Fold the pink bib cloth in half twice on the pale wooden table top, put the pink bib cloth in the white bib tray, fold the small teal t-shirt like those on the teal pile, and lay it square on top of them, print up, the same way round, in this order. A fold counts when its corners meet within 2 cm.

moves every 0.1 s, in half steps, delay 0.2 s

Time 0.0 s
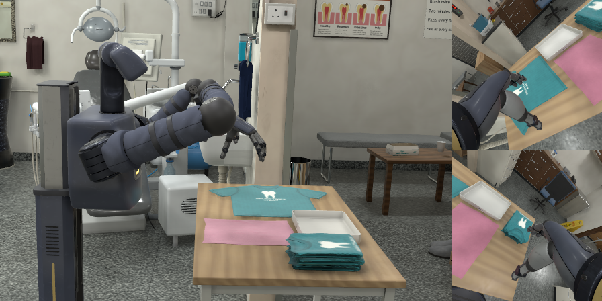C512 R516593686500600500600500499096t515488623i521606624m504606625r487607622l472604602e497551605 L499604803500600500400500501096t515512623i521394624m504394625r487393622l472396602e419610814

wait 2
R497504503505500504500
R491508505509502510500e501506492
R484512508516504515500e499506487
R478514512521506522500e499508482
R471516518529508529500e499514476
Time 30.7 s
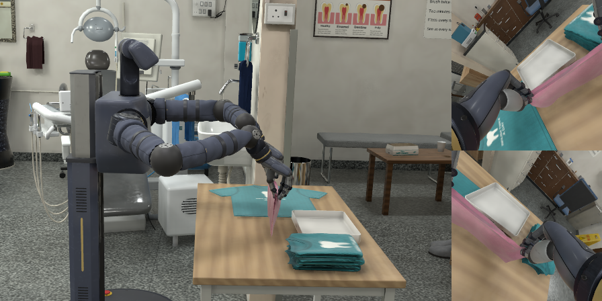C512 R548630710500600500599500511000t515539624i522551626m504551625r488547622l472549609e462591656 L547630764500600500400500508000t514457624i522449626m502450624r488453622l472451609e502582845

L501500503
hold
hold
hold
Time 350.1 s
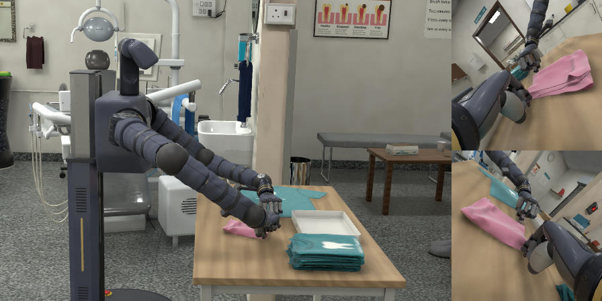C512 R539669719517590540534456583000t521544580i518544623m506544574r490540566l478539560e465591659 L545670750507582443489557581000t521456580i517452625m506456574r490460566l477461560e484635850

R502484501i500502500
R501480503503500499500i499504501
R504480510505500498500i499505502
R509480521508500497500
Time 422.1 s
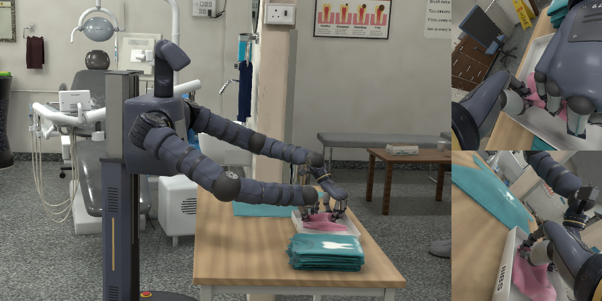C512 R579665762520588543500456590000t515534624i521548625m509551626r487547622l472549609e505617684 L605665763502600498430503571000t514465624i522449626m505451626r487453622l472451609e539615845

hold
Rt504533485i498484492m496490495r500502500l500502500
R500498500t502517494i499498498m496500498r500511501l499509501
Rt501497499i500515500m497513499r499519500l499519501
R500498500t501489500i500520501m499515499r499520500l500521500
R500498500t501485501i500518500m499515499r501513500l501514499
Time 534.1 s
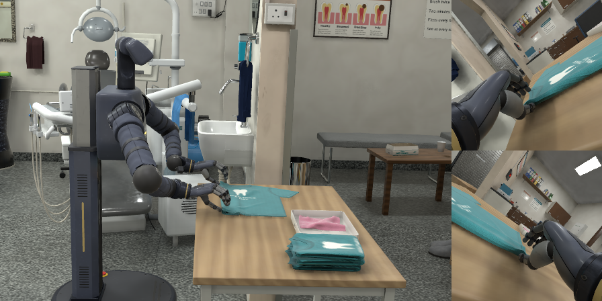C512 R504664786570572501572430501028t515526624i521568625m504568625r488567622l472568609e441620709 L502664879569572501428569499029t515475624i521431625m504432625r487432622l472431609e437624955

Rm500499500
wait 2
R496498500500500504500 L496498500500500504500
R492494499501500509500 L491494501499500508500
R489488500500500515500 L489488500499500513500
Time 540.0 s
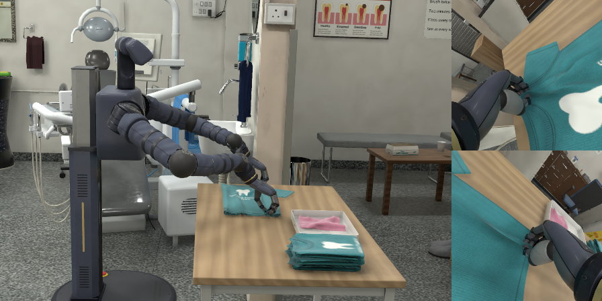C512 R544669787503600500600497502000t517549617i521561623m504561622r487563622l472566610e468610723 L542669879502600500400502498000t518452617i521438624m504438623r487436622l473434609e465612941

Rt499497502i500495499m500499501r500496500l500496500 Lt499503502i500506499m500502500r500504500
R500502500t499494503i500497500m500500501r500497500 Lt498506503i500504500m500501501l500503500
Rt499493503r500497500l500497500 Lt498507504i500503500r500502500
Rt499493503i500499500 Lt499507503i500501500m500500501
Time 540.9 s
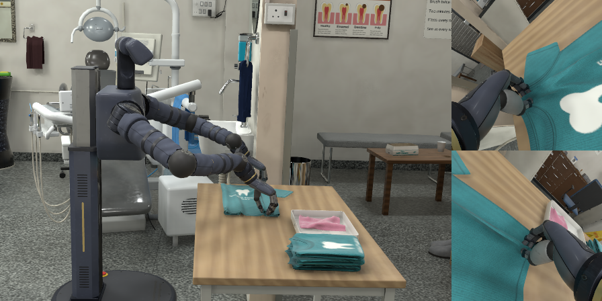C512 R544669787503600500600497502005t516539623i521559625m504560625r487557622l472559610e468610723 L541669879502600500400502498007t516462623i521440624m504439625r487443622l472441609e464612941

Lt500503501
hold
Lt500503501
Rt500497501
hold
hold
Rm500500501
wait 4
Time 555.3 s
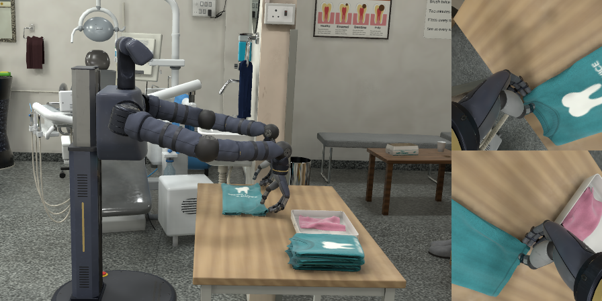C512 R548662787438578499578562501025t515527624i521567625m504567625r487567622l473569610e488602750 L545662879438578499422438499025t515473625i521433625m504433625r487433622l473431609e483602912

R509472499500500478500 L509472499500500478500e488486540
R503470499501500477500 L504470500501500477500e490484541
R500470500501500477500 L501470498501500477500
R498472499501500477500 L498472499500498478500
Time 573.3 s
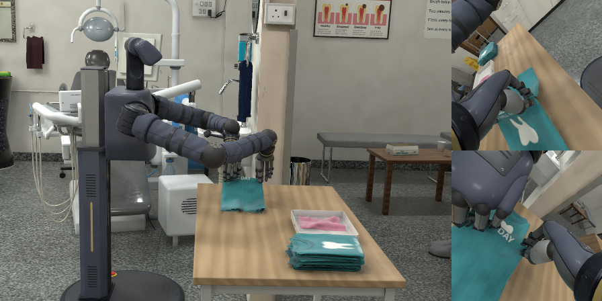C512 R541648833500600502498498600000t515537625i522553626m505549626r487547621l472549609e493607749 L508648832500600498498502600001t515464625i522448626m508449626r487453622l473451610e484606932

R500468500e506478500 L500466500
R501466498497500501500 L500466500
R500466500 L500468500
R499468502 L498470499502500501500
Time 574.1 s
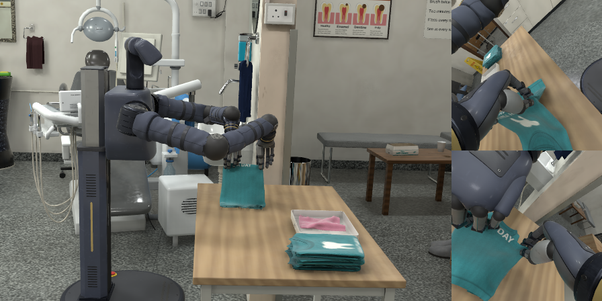C512 R541636833500600500498500600000t515537625i522553626m505549626r487547621l472549609e495600749 L508636832500600500498500600001t515464625i522448626m508449626r487453622l473451610e486600931

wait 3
R500498500 L500498500
R500488500e501486498 L500488500e500484500
R500474500e501472498 L500474500e500470500
R500462500e500462500 L500462500e500462500
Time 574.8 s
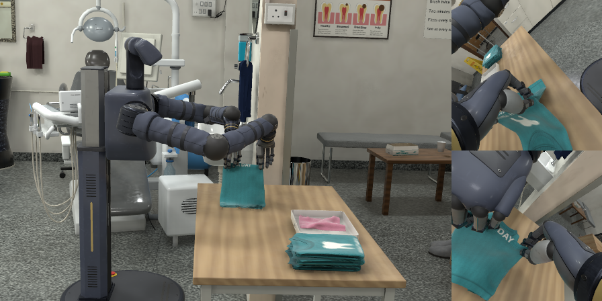C512 R541636833500600500498500600000t515537625i522553626m505549626r487547621l472549609e495599749 L508635832500600500498500600001t515464625i522448626m508449626r487453622l473451610e486598931

R498452499e500458500 L498454499e500456500
R500446500e500454500 L498448499e502452501
R500454500e500456500 L500452500e500456500
R500458500e500458500 L500456500e500458500
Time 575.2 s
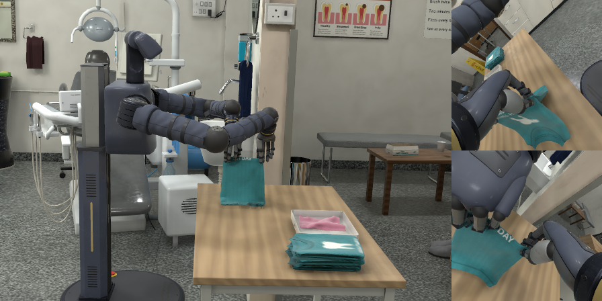C512 R541626833500600500498500600000t515537625i522553626m505549626r487547621l472549609e495590749 L507626832500600500498500600001t515464625i522448626m508449626r487453622l473451610e486589931

R500460500e500458500 L500460500e500458500
R500460500e500460500 L500460500e500460500
R500460500e500460500 L500460500e500462500
R498462499e500462500 L498462499e500462500
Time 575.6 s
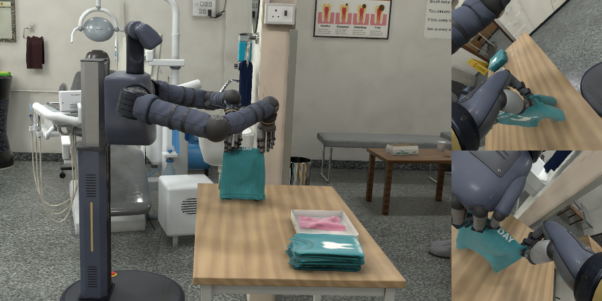C512 R541617833500600500498500600000t515537625i522553626m505549626r487547621l472549609e495580750 L508617832500600500498500600001t515464625i522448626m508449626r487453622l473451610e486580931

R500462500e500462500 L497462501e500460500
R500462500e500462500 L499462502e500462500
R500462500e500462500 L500462500e500464500
R500464500e498464499 L500466500e500464500
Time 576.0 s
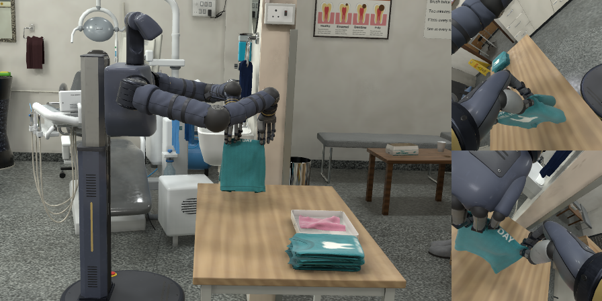C512 R541608833500600500498500600000t515537625i522553626m505549626r487547621l472549609e495572749 L507608832500600500498500600001t515464625i522448626m508449626r487453622l473451610e486571931

R500472500e498466499 L500472500e498466499
R500484500e498478499 L500484500e497478501
hold
R500500500
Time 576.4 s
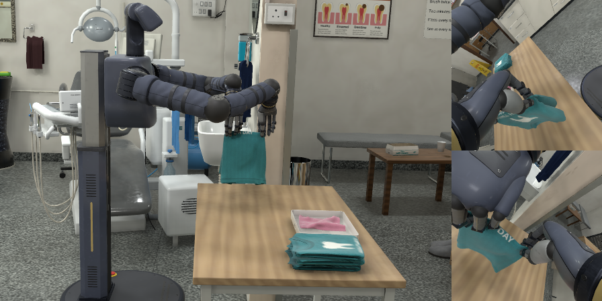C512 R541601833500600500498500600000t515537625i522553626m505549626r487547621l472549609e495565749 L508601832500600500498500600001t516464625i522448626m508449626r487453622l473451610e486564931

hold
hold
hold
hold
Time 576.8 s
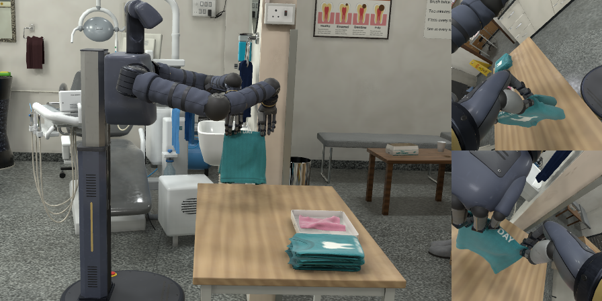C512 R541601833500600500498500600000t515537625i522553626m505549626r487547621l472549609e495565749 L508601832500600500498500600001t516464625i522448626m508449626r487453622l473451610e486564931

hold
hold
hold
hold
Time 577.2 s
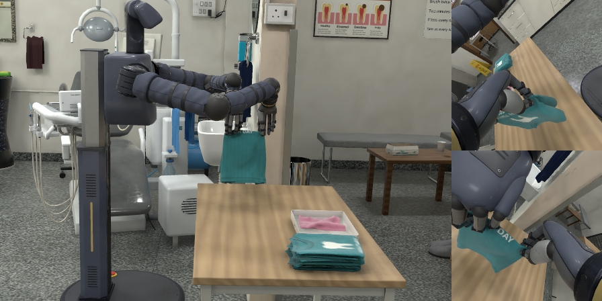C512 R541601833500600500498500600000t515537625i522553626m505549626r487547621l472549609e495565749 L508601832500600500498500600001t516464625i522448626m508449626r487453622l473451610e486564931

hold
hold
hold
hold
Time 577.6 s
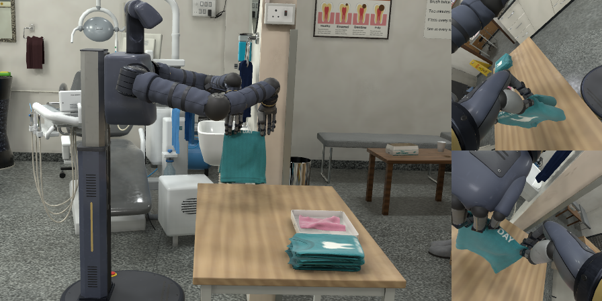C512 R541601833500600500498500600000t515537625i522553626m505549626r487547621l472549609e495565749 L508601832500600500498500600001t515464625i522448626m508449626r487453622l473451610e486564931

hold
hold
hold
hold
hold
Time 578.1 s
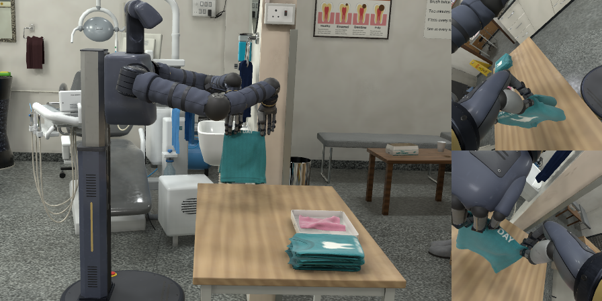C512 R541601833500600500498500600000t515537625i522553626m505549626r487547621l472549609e495565749 L508601832500600500498500600001t515464625i522448626m508449626r487453622l473451610e486564931

R500484500 L500484500
R500470500 L500470500
R497464501 L498464499
R497468501 L497468501
R500480500 L500480500
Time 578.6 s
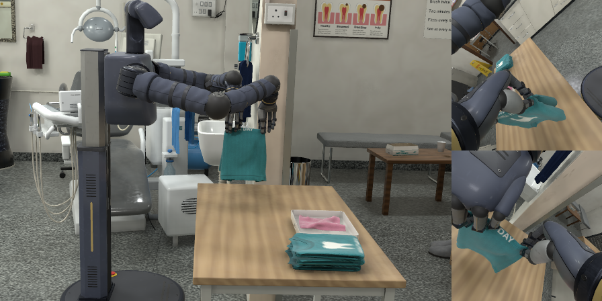C512 R541597833500600500498500600000t515537625i522553626m505549626r487547621l472549609e496563750 L508597832500600500498500600001t515464625i522448626m508449626r487453622l473451610e487562931

hold
L500500500
hold
hold
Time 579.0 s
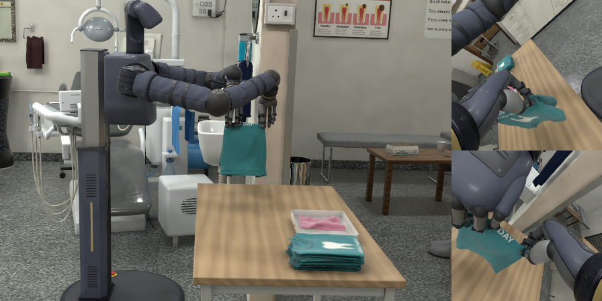C512 R541593833500600500498500600000t515537625i522553626m505549626r487547621l472549609e496562750 L508593832500600500498500600001t515464625i522448626m508449626r487453622l473451610e487561931

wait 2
B500500498
B500500493
B500500486
B500500479
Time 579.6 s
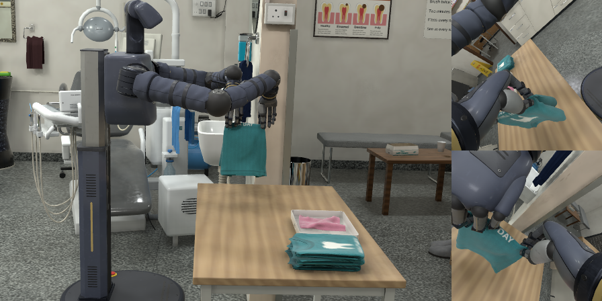C512 R541593833500600500499500600000t515537625i522553626m505549626r487547621l472549609e495562749 L508593832500600500498500600001t516464625i522448626m508449626r487453622l473451610e488561930

R500498496 B500500472
L499500497 B500500466
L499500497500502500500 B500500460
B500500455
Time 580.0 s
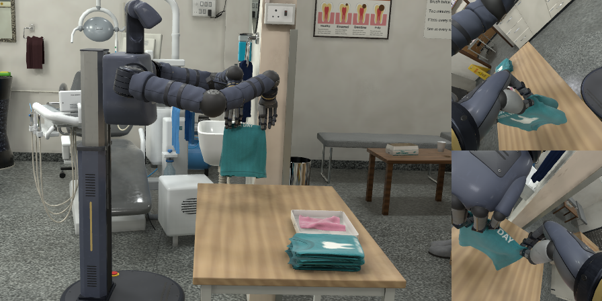C512 R541593822500600500506500600000t515537625i522552626m505549626r487547621l472549609e488561741 L507593825500600500505500600001t516464625i522448626m508449626r487453622l473451610e495561923

B500500449
B500500444
R499500497 B500500439
B500500435
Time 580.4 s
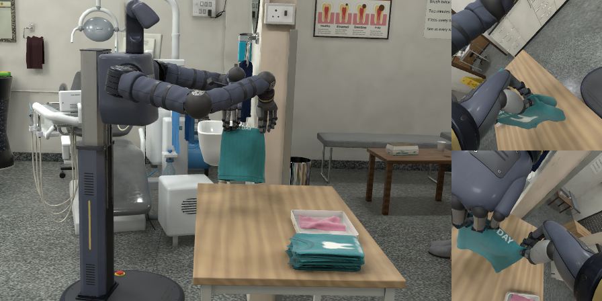C512 R538593802500600500520500598000t515537625i522552626m505549626r487547621l472549609e473561729 L505594809500600500521500598001t516464625i522448626m508449626r487453622l473451610e508561907

L498498499 B500500431
B501500428
B501500425
L498500499 B500500422
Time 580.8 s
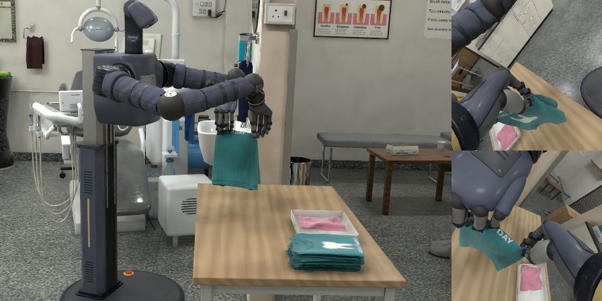C512 R528593774500600500540500592000t515537624i522552626m505549626r487547621l472549609e449562716 L497593788500600500540500592001t517464625i521448626m508449626r487453622l473451610e521561882

L498500499 B500500420
B500500418
B500500417
R498500499 B500500417
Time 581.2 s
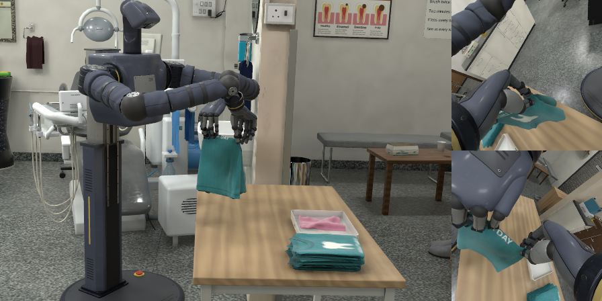C512 R511593745500600500561500580000t515538624i522552626m505549626r487547621l472549609e419562708 L484593766500600500561500579001t517464625i521448626m508449626r487453622l473451610e529561851

B500500417
B500500417
R499498502 B501500418
B501500420
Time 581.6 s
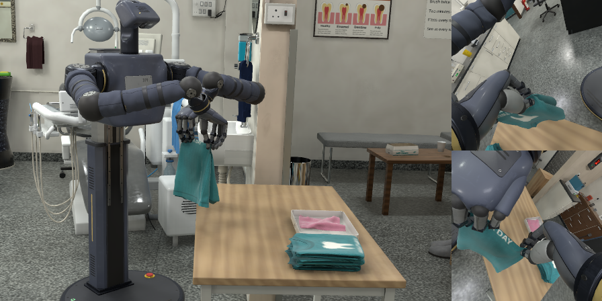C512 R484594720500600500579500561000t514538624i522552626m505549626r487547621l472549609e386562707 L464594747500600500579500561001t518464625i521448626m508449626r487453622l473451610e530561818

B500500422
B500500425
B500500429
B500500432
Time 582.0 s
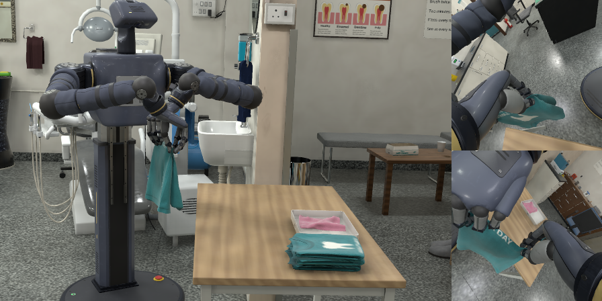C512 R454594703500600500591500540000t514538624i522552626m505549626r487547621l472549609e357562714 L441594734500600500592500540000t518464625i521448626m508449626r487453622l473451610e522561787

B500500436
R502500501 B500500441
B500500446
B500500450
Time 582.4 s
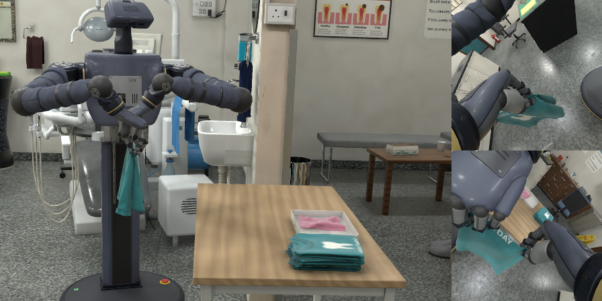C512 R426593695500600500598500521000t514538624i522552626m505549626r487547621l472549609e334562725 L420593728500600500598500520000t519464625i521448626m508449626r487453622l473451610e511561764

B500500456
B500500462
R502498501 L502500501 B501500468
B501500475
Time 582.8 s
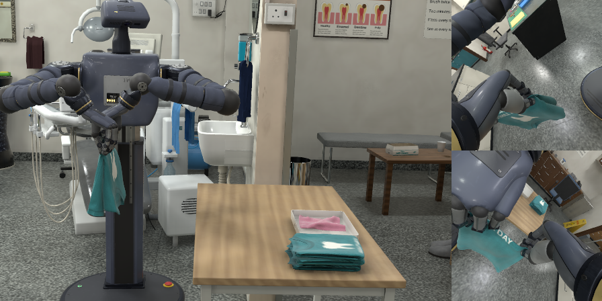C512 R406593692500600500600500506000t514538624i522552626m505550626r487547621l472549609e320562735 L404593726500600500600500506000t519464625i521448626m508449626r487453622l473451610e500561749

R503500499 B500500481
L504498502 B500500487
R502498501
R502498501 B502500499
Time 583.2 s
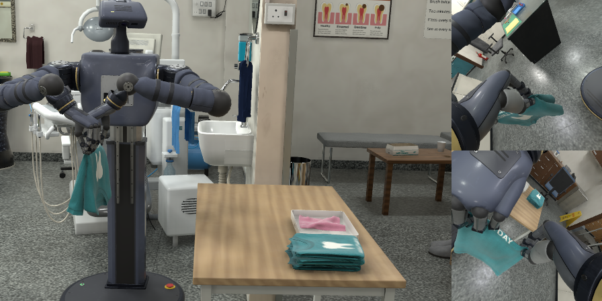C512 R396594692500600500600500499000t514538624i522552626m505550626r487547621l472549609e314562740 L396594726500600500600500499000t519464625i521448626m508450626r487453622l473451610e495561743

B508500500
B516500500
B524500500
B532500500
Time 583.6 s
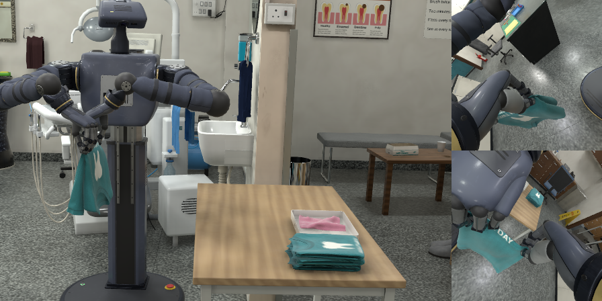C512 R396593690500600500600500499000t514538624i522552626m505550626r487547621l472549609e314562736 L396593724500600500600500498000t519464625i521448626m508450626r487453622l473451610e495561740

L500502496 B538500499
B544500499
B550500499
B555500499
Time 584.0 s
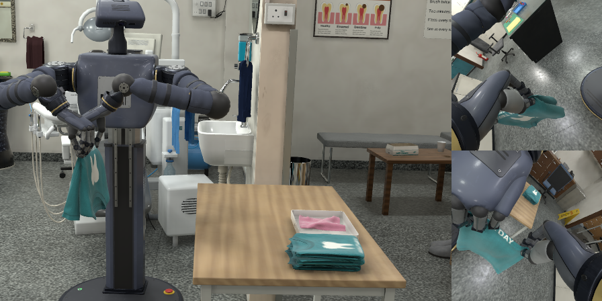C512 R395593675500600500600500499000t514538624i522552626m505550626r487547621l472549609e314562720 L396593709500600500600500498000t519464625i521448626m508450626r487453622l473451610e495561723

B560500499
B563500500
B566500500
B567500500
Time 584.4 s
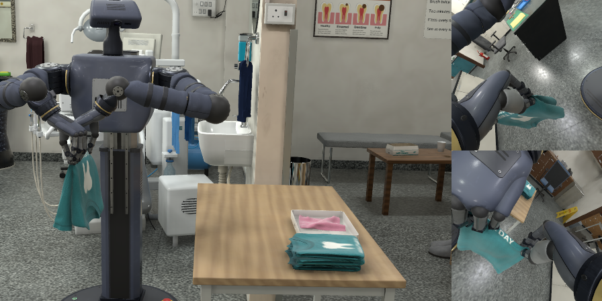C512 R395593650500600500600500498000t514538624i522552626m505550626r487547621l472549609e313562694 L395593684500600500600500498000t519464625i521448626m508450626r487453622l473451610e494561697

B568500500
B569500500
B568500499
B566500499
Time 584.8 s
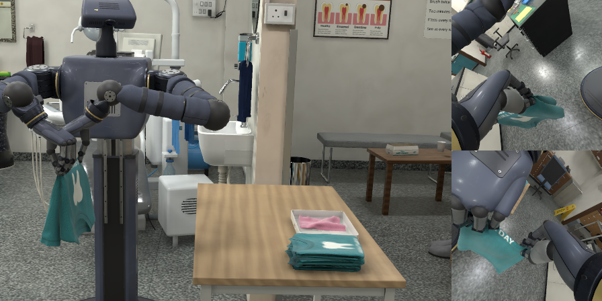C512 R395593620500600500600500498000t514538624i522552626m505550626r487547621l472549609e313562664 L395593654500600500600500498000t519464625i521448626m508450626r487453622l473451610e494561667

B563500500
B559500500
B555500500
B551500500
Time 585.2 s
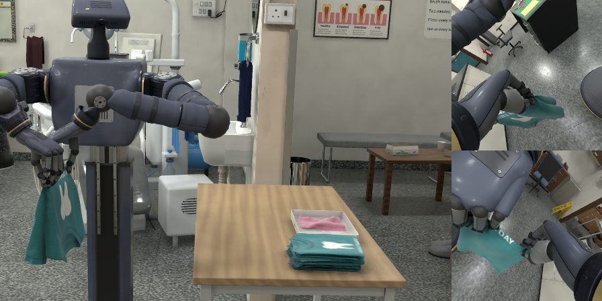C512 R394593591500600500600500498000t514538624i522552626m505550626r487547621l472549609e313562636 L395594624500600500600500498000t519464625i521448626m508450626r487453622l473451610e494561639

B545500500
B538500500
B531500500
B525500500
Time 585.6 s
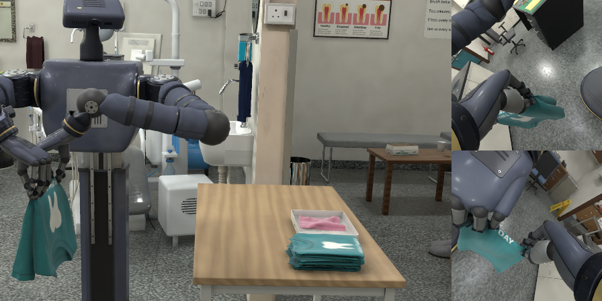C512 R394594569500600501600500498000t514538624i522552626m505550626r487547621l472549609e312562616 L395594603500600500600500498000t519464625i521448626m508450626r487453622l473451610e493561618

R500498504 B517500500
B509500500
B505500503
B512500512
